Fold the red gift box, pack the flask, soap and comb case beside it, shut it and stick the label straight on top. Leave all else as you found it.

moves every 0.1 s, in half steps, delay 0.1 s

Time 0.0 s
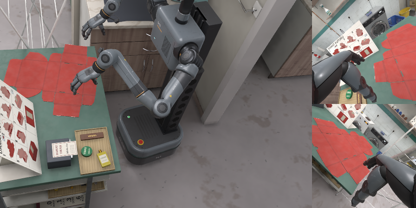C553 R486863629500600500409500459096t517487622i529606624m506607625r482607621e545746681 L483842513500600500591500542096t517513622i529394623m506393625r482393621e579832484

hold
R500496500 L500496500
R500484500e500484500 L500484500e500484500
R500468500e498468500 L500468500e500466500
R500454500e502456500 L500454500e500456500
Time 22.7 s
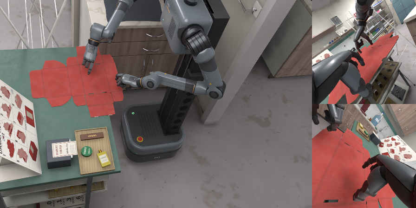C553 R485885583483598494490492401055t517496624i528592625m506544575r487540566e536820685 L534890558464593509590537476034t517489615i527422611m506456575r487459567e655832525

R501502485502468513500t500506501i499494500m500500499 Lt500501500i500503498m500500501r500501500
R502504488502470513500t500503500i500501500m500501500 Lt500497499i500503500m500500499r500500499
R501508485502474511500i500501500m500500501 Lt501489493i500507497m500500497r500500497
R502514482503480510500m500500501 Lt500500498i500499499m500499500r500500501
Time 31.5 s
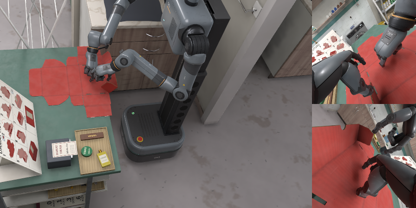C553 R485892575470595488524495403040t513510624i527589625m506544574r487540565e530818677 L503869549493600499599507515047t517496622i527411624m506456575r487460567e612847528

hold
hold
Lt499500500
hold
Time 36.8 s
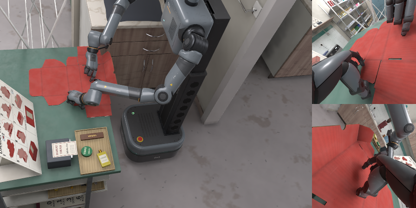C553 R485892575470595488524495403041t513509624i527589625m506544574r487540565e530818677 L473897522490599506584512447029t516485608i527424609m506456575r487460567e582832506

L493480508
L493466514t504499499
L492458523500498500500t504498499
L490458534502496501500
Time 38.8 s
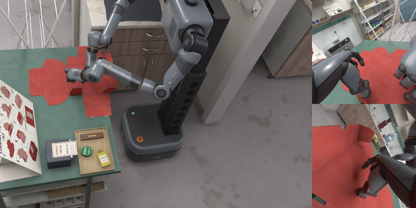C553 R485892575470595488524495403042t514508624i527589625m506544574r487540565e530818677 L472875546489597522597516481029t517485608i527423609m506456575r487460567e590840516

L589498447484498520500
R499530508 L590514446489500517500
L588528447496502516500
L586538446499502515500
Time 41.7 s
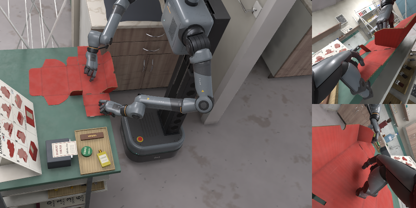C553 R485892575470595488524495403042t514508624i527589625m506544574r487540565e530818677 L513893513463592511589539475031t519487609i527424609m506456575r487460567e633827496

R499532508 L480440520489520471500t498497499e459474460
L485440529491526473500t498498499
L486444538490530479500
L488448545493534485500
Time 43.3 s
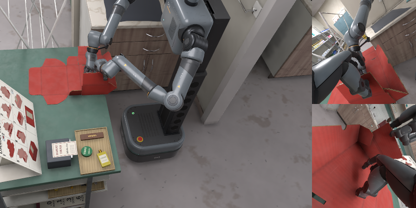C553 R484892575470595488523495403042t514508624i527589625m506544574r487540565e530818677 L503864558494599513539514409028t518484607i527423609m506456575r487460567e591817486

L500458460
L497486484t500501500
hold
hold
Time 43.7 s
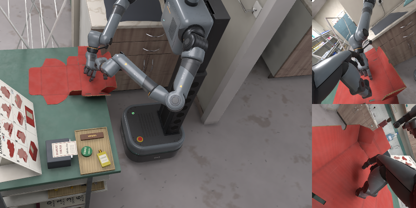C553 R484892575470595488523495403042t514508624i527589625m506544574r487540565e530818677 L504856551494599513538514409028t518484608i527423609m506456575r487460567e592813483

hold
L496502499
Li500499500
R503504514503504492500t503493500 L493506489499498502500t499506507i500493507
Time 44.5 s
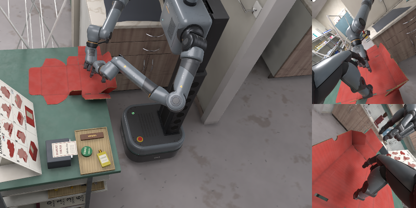C553 R486879579482598494511496401055t516498624i528595625m506544574r487540566e529813683 L500858545490599511541514410048t517498622i528410624m506456575r487460567e595813482

R512444526498526487500 L485514495490498505500i500498501
R512468530495530490500 L479518511486500503500
R512480532492532493500 L477520523484502503500t500501500
R515484533491534495500 L478530532485508507500
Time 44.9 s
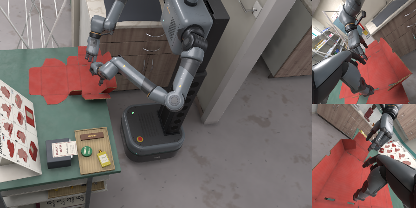C553 R488870584488599494492493401057t516497624i528596625m506544575r487540566e532811689 L497861545487599503541508409050t517499624i528408625m506456575r487460567e592814483

R519486535491534497500 L476540536489512513500
R520490537491534497500 L476554538491518518500
R520492537493534495500 L475566540492522523500
R519494535493534495500 L479574535494518521500
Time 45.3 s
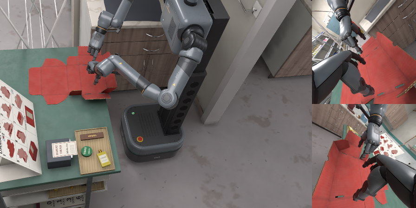C553 R493867593489599490464487408057t516497624i528596625m506544575r487540566e546815699 L491873554475597496528504404051t517499624i528408625m506456575r487460567e585820491

R518496532493532495500 L480572525497512514500
R519500530492532497500 L486572514
R519504528492534497500 L490572505
R522512527496534501500 L496554501
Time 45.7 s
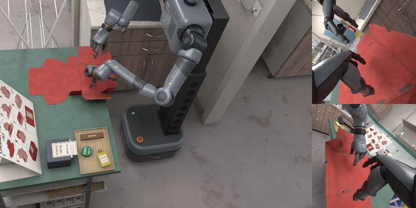C553 R497866599489599487442483420057t516497624i528596625m506544575r487540566e560820703 L487889558470595497523504403051t517499624i528408625m506456575r487460567e582825497

R525520524502532507500
R527528520506532513500 L500504500
R527534518508534514500
R527540514506534513500
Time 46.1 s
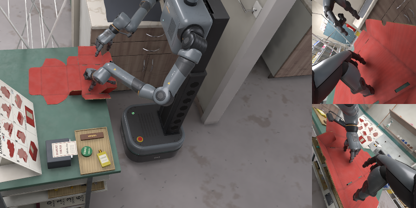C553 R502872604480598493425480437057t516497624i528596625m506544575r487540566e578830699 L487892558470595497523504403051t517500624i528408625m506456575r487460567e582825498

R527542512506532513500
R521534508505522510500
R509516503504510506500
hold
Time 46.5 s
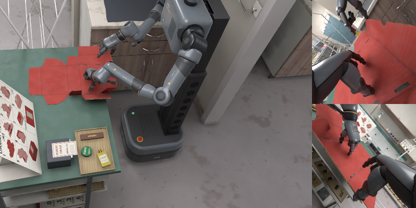C553 R506878606473596499417476449057t516497624i528596625m506544575r487540566e590835693 L487892558469595497523504403051t517500624i528408625m506456575r487460567e582825498

hold
hold
Rt501500499
L502500501
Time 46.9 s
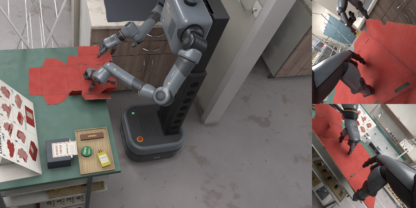C553 R506878606473596500417476449057t516497624i528596625m506544575r487540566e591835692 L487892558470595496523504403051t517500624i528408625m506456575r487460567e582825498

L504498499
L504498499
hold
hold
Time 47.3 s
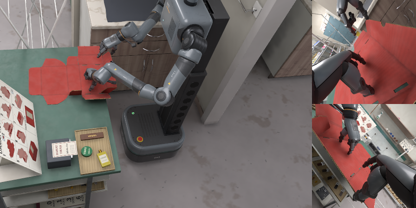C553 R506878606472596500417476449057t517496623i528596625m506544575r487540566e591835692 L488891558469595497523504403051t517500624i528408625m506456575r487460567e582825498

hold
L500504500
L500508500
L500512500
L500518500
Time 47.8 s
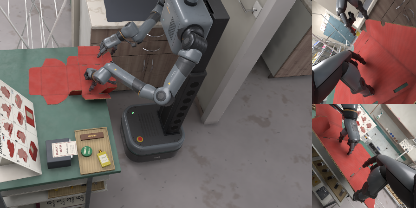C553 R506878606472596500417476449057t517497623i528596625m506544575r487540566e591835692 L487892558469595496523504403052t517500623i528408625m506456575r487460567e582826498

L501520498500500500500
L501524498
R496502499 L501526498t501498500
hold
Lt501497501i500498500
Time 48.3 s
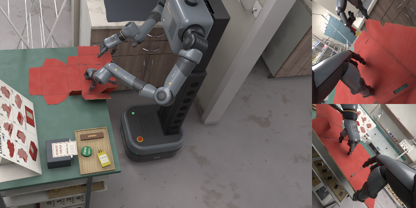C553 R506878606472596500417476449057t517497623i528596625m506544575r487540566e591835692 L487892559468595497523504403052t516501623i528409625m506456575r487460567e582826498

Li500498499
Lt502496501
hold
Rt500502501i500501500 L499526496i500497500
R495512502t500507500i500496500e498496506 Lt502495501
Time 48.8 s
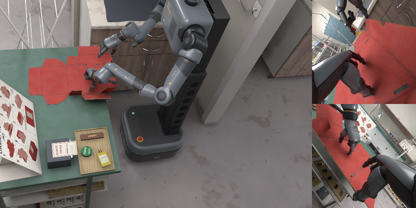C553 R506878606472596500417476449057t517497623i528596625m506544575r487540566e591835692 L487892559469595496523504403052t516501623i528409624m506456575r487460567e582826498

R495526507 L501528496
R493540506t500503500 L501528498t502495501
R487552502t500498500i500497499
R475536497499500497500t499502500i500500499 Lt503495501
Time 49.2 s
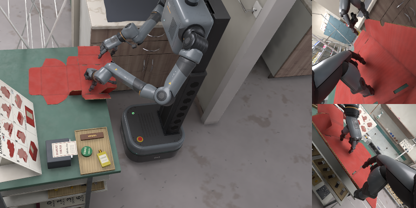C553 R506884608472596500417476449049t517502623i528592625m506544575r487540566e592836691 L487892558468595496523504403052t516501624i528409625m506456575r487460567e582826498

R462504494499504496500t500510499i500494500m500500499r500500499
R451482493500508494500t500503500i500498500m500500501r500500501 Li500497501
R447478489499510491500t500500499i500499499 Lt503494501
R447484481498512487500i500501499m500500501r500500501
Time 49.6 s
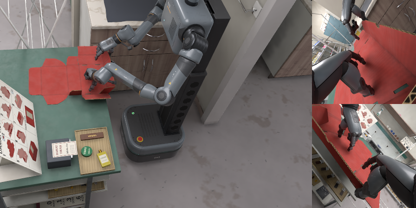C553 R499884607475597501415479452044t517506623i527588625m506544575r487540567e584838688 L487892558468595496523504403052t516500624i528409625m506456575r487460567e582826498

R448488473499516485500t500498499 Lt502497501i500498500
R461490462499518485500e449522447 Lt501492501i500506500m500500498r500500498
R477494453498520482500e459522443 Lt501484501i499514500m500500497r500500497
R498500452496520482500t501501500 Lt501475500i498522499
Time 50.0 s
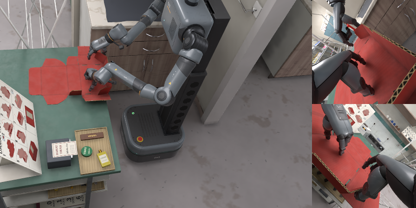C553 R491882602484599502409486461048t516502622i527589624m506544575r487540567e576841681 L487892559468595497523504403052t516501624i528409626m506456575r487460566e582826498

R518504456498520482500 Lm500500497r500500497
R533512463497518484500 Lt504482500i499518499m500500497r500500497
R538520471497516486500t502501501 Lt504494500i500509500m500500497
R531516484498512489500 Lt504502500i500503500m500500497r500500497
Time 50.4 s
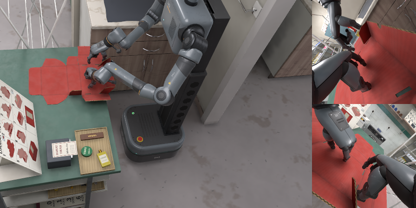C553 R496882593498600500403498476046t516504622i527589624m506544575r487540567e576846668 L487892560468595498523505403032t514485624i527418626m506456570r487460562e582826498

R515504488 L502530490t503505500i500499500m500500497
R498482495500498500500 Lt503508500i500497500m500500497r500500497
R486458497498492506500 Lt503510500i500496500r500499499
R479440499498490510500t501499500 Lt503511500i500495500m500499500r500499500
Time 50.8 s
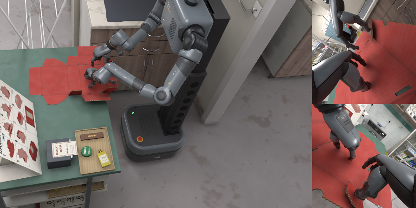C553 R499882591501600499402501479045t517505623i527589624m506544575r487540567e577846667 L487892559468595498523505403032t514485624i527417626m506456567r487460559e582826498

R477432498498488510500 Li501494500m500500502r500499502
R480448497499490508500t500499500 Lt503511500i501494500m500500503r500500503
R488478498 Li501493500m500501504r500501503
Re493496506 L503528492t503511500r500501503
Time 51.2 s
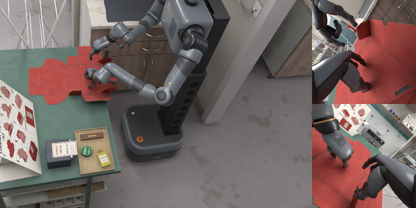C553 R496868590493600498405493471046t518504623i527589624m506544575r487540567e573845669 L487892559468595498522505403035t514488624i527416625m506456569r487459561e582826498

Rt499500500 Lm500500503
Lr500500502
L502530494t503508500m500500502r500500502
hold
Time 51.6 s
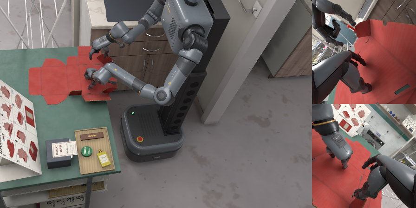C553 R496868590493600498405493471046t517504623i527589624m506544575r487540567e572845669 L487892559468595498522505403039t514491624i527415626m506456572r487460564e582826498

R494502498
R490504498 Lm500500501
hold
R492504499
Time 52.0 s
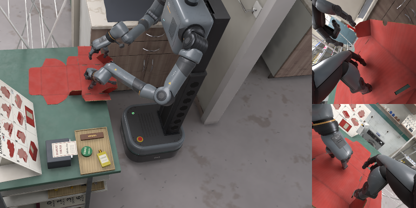C553 R495868590493600498404493471046t517504623i527589624m506544575r487540567e572845669 L487892559468595498522505403039t514491624i527416626m506456573r487460565e582826498

Lr500500501
hold
Ri500500499
R478504507500490500500t500504495i500494492
R451508518499476502500t500510486i499489485
R433510527497466501500t500511487i499491489
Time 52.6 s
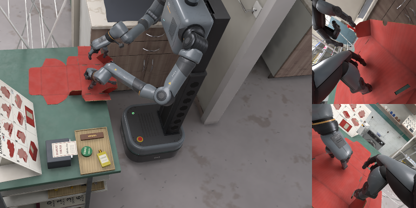C553 R492869591493600497406493466041t517507621i527584619m506544575r487540567e569843672 L487892559468595498522505403039t514491624i527415626m506456574r487460566e582826498

R428510529497464501500t500505499i500496500m500500498r500500498
R428508527497464501500t500499499i500500498m500500499r500500499
R430508528497462501500t500499500i500500499
R430508528499462504500t501508496i500492496m500500499r500500499
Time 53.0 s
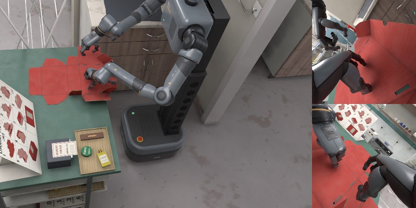C553 R478870597493600494419491443031t517514613i527577612m506544574r487540566e559836681 L487892559468595498522505403039t514492624i527416626m506456574r487460566e582826498

R428508529499464504500t500500497i500500498m500500501r500500501
R433514527497464501500t500501500i500499499
R438520524497464501500t500498497i501504499
R446530519497472501500
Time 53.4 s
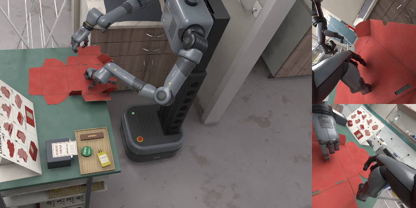C553 R465872603493599491438489423028t517516611i527576609m506544575r487540567e546827686 L487892559468595498522505403039t514492624i527416626m506456574r487460566e582826498

R457542514497486501500
R469558510
R479570505
R484576503
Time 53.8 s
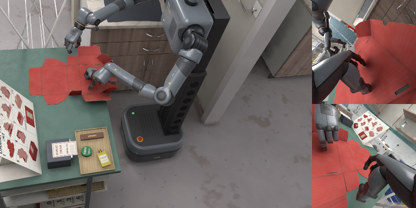C553 R457882606493599489445487417028t518516608i527577609m506544575r487540567e543826683 L487892559468595498522505403039t514492624i527416626m506456574r487460566e582826498

R487576502
R489558500
R494528500
hold
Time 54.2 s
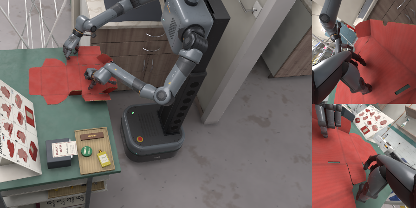C553 R455895607493599489445487417028t518516608i527577609m506544575r487540567e542828679 L487892559468595498522505403039t514492624i527416626m506456574r487460566e582826498

hold
hold
R492506497
R489508496
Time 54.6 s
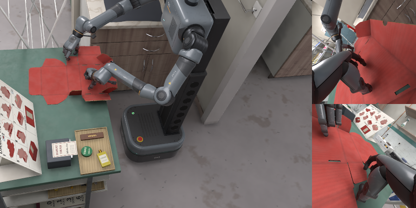C553 R455895607493599489445487417028t518516608i527577609m506544575r487540567e542828679 L487892559468595498522505403039t514492624i527416626m506456574r487460566e582826498

R489510496
R492512499
R496514501
R496504499
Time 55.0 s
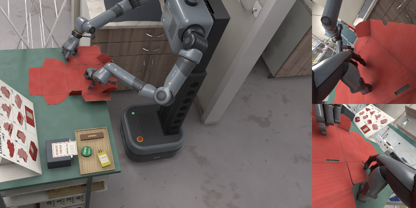C553 R454896606493599489445487417028t518516607i527577609m506544575r487540567e541828678 L487892559468595498522505403039t514492624i527416626m506456574r487460566e582826498

hold
R496504501
hold
hold
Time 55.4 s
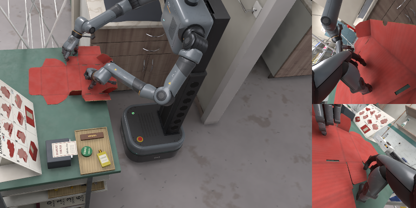C553 R454896606493599489445487417028t518516607i527577609m506544575r487540567e541828678 L487892559468595498522505403040t514492624i527416626m506456574r487460566e582826498

hold
R496504494
R497504490
R498504487t499499500
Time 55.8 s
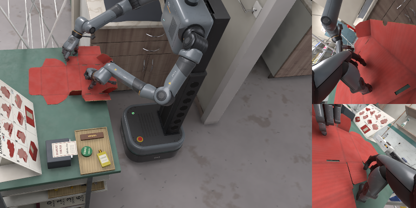C553 R454896606493599489445487417028t518516607i527577609m506544575r487540567e541828678 L487892559468595498522505403040t514492624i527416626m506456574r487460566e582826498

R498504487
R497504490t499499501
hold
Rt501500500
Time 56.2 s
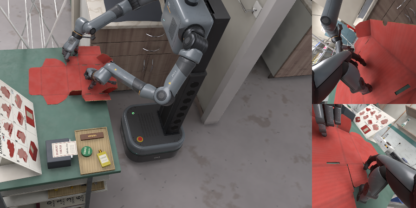C553 R455896605493599490445487417030t516515608i527577609m506544575r487540567e541829677 L487892559468595498522505403040t514492624i527416626m506456574r487460566e582826498

R498506495t501501500
Rt502501500
R498508493
hold
R497508490t503501499
hold
Rt503502499
hold
R497506490t504502500
R497494490501498498500
R498482489
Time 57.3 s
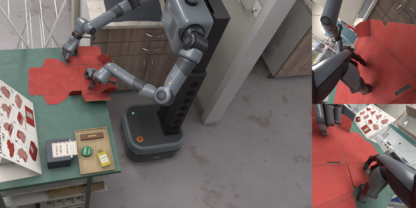C553 R455896605493599490445488417029t516515608i527577609m506544575r487540567e541828677 L487892559468595498522505403040t514493624i527416626m506456574r487460566e582826498

R500468483t504502499
R502460477
R503458467
R505458457499502497500
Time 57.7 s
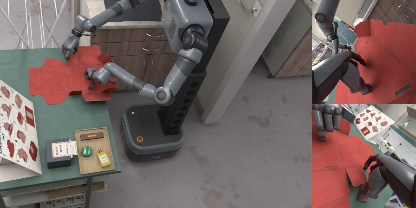C553 R455889603493599491446489416029t516515608i527577609m506544575r487540567e540827678 L487892559468595498522505403040t514493624i527416626m506456574r487460566e582826498

R507464447494508494500
R507474439491516490500t504502499
R507492434490520486500
R507506434488520485500t503500500
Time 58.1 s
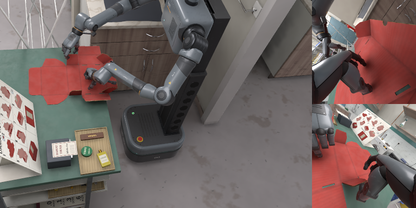C553 R457879593497599487440488421026t519518607i527577609m506544575r487540567e539829673 L487892559468595498522505403040t514493624i527416626m506456574r487460566e582826498

R505520440488520487500
R505532446488520487500t500498501
R504544455488522487500t499497501
R503548463487522489500t498498501 L502530494
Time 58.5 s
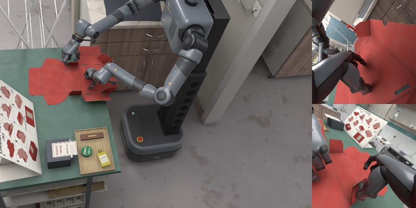C553 R459883580505597478428489432027t521517607i527577609m506544575r487540567e541834664 L487892559468595497523505403040t514492624i527415626m506456574r487460566e582826498

R501536475490518492500t498498501
R498516487494514493500t498499501
R496478494t498499500
R497446501501502503500
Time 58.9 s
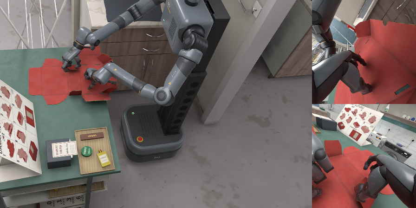C553 R460888575508595471419489442029t518515608i527577609m506544575r487540567e544836660 L487892559468595497522505403040t514492624i527416626m506456574r487460566e582826498

R501434509504498506500t499499500 L503530492
R512442519505498508500t499500500
R528460546506500513500t500501500
R545478570506502519500t500501500
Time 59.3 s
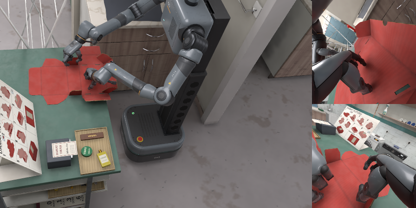C553 R462874579502597474420486441029t517515608i527577609m506544575r487540567e548837668 L487892559468595498522505403040t514492624i527416626m506456574r487460566e582826498

R555492584506502524500
R556502586506502524500
R554518586502500518500 L502530494
R555530584497498514500
